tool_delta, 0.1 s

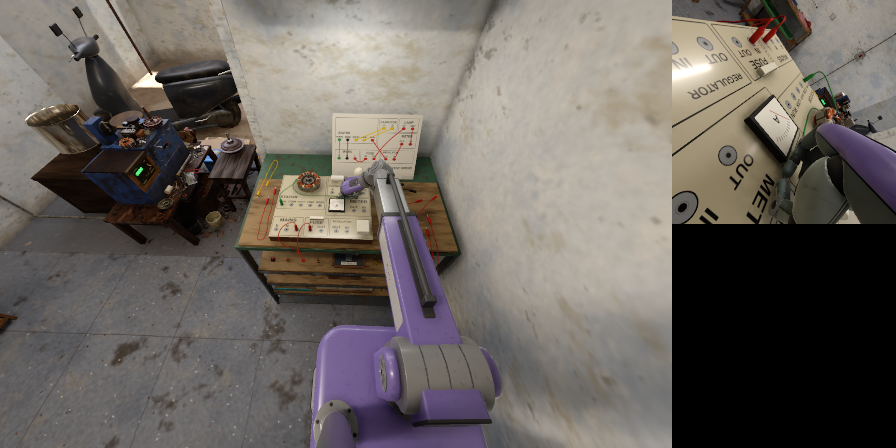R 59 761 683, 1 97 26, -100 0 4, 0, tips 18 38 104, 20 55 102, 6 36 87, -9 32 78, -18 33 70. Base. Head 2 55. Camera 1666, 0 82 58, 100 0 0

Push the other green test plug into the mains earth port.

R486506507501500500500t500499500i499506504m500500500r500499499l501500500 B500500500
